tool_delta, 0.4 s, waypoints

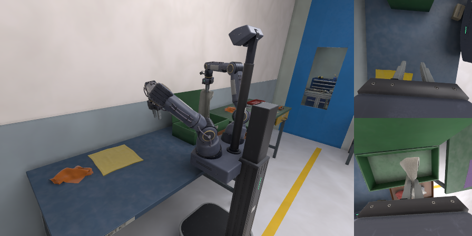R 294 317 1683, 6 98 17, 71 -16 68, 7. L -110 432 1224, 19 96 18, 70 0 -72, 38. Base. Camera 1523, 2 33 94, 100 -6 0

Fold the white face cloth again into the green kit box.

R513517563502497498499 L500500500 B500500500
